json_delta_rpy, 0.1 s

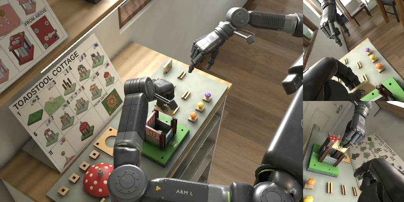R 427 -248 1041, 13 29 -95, 41 86 31, 51, tips 15 1 124, 15 91 125, 6 43 74, -10 40 66, -21 39 59. L 449 -35 1030, 0 -10 -99, 1 99 -10, 2, tips 15 -37 124, 24 -55 125, 7 -53 126, -10 -43 57, -22 -41 52. Base. Camera 41 686 2014, 35 -55 -76, -84 -54 0

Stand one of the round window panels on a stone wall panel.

{"left": {"position": {"x": 0.1, "y": -0.4, "z": -2.2}, "rotation": {"roll": -0.5, "pitch": -0.6, "yaw": -1.0}, "grip": 0.00}}
